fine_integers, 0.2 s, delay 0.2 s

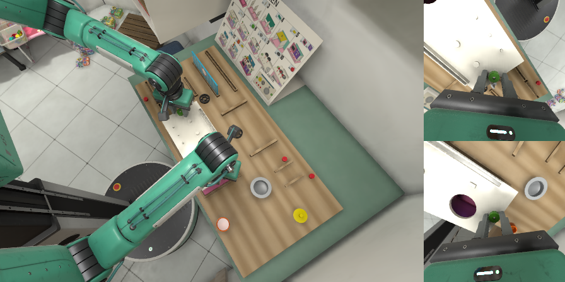R 393 -220 949, 0 0 -100, 60 -80 0, 24. L 411 31 949, 0 0 -100, -59 81 0, 33. Base. Camera 321 -348 1620, 16 32 -93, 81 -58 -6
39257,-22049,94916,29769,9971,-18,2385,41098,3128,94904,9782,-29853,-25,3256,0,0,0

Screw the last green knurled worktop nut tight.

39380,-21970,94974,29157,11614,15,3422,41216,3251,94887,7766,-30468,45,1956,11,11,3
